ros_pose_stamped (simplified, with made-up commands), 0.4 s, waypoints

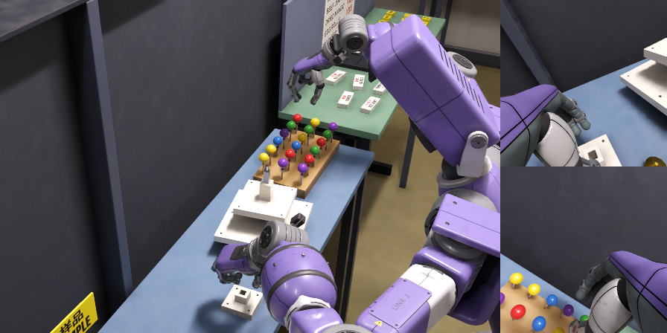R 559 -329 217, 0 0 -100, 100 0 0, 28, tips 15 25 124, 24 68 125, 6 68 125, -10 40 66. L 467 219 76, 2 -26 -97, -100 -6 0, 41, tips 15 -19 124, 23 -75 126, 6 -75 125, -10 -40 66. Camera 50 1063 980, 36 -75 -55, -90 -44 2
right_pose: {position: {x: 0.5595, y: -0.3293, z: 0.2171}, orientation: {x: 0.708, y: 0.706, z: 0.001, w: 0.000}}
right_gripper: {position: 0.0282}
right_thumb: {thumb_x: 0.0150, thumb_y: 0.0253, thumb_z: 0.1239}
right_index: {index_x: 0.0237, index_y: 0.0685, index_z: 0.1251}
right_middle: {middle_x: 0.0065, middle_y: 0.0685, middle_z: 0.1249}
right_ring: {ring_x: -0.0099, ring_y: 0.0403, ring_z: 0.0663}
left_pose: {position: {x: 0.4668, y: 0.2187, z: 0.0756}, orientation: {x: 0.720, y: -0.681, z: 0.095, w: 0.089}}
left_gripper: {position: 0.0414}
left_thumb: {thumb_x: 0.0151, thumb_y: -0.0188, thumb_z: 0.1242}
left_index: {index_x: 0.0235, index_y: -0.0751, index_z: 0.1255}
left_middle: {middle_x: 0.0059, middle_y: -0.0754, middle_z: 0.1252}
left_ring: {ring_x: -0.0099, ring_y: -0.0403, ring_z: 0.0656}

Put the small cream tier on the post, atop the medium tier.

right_pose: {position: {x: 0.5595, y: -0.3292, z: 0.2170}, orientation: {x: 0.708, y: 0.706, z: 0.000, w: 0.000}}
right_gripper: {position: 0.0285}
right_thumb: {thumb_x: 0.0152, thumb_y: 0.0250, thumb_z: 0.1240}
right_index: {index_x: 0.0237, index_y: 0.0687, index_z: 0.1251}
right_middle: {middle_x: 0.0065, middle_y: 0.0687, middle_z: 0.1249}
right_ring: {ring_x: -0.0099, ring_y: 0.0403, ring_z: 0.0666}
left_pose: {position: {x: 0.4670, y: 0.2183, z: 0.0372}, orientation: {x: 0.721, y: -0.681, z: 0.095, w: 0.090}}
left_gripper: {position: 0.0323}
left_thumb: {thumb_x: 0.0150, thumb_y: -0.0216, thumb_z: 0.1242}
left_index: {index_x: 0.0234, index_y: -0.0720, index_z: 0.1255}
left_middle: {middle_x: 0.0058, middle_y: -0.0725, middle_z: 0.1252}
left_ring: {ring_x: -0.0099, ring_y: -0.0403, ring_z: 0.0666}
